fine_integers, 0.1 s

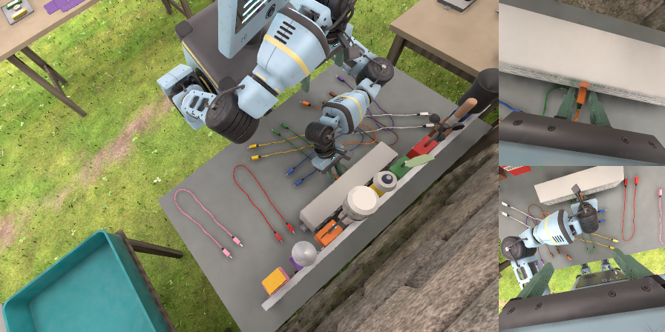R 363 43 434, 0 0 -100, 0 -100 0, 110. L 521 8 55, 50 1 -86, 1 -100 -1, 26. Base. Camera 680 -348 972, -40 14 -90, 61 78 -16
36297,4268,43369,-31406,-16,-15,11000,52057,850,5450,-30202,-87,-8176,2572,0,0,0

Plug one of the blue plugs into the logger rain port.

36308,4262,43361,-31406,-15,-11,11000,51598,813,6150,-30198,-88,-8177,2572,-5,0,0
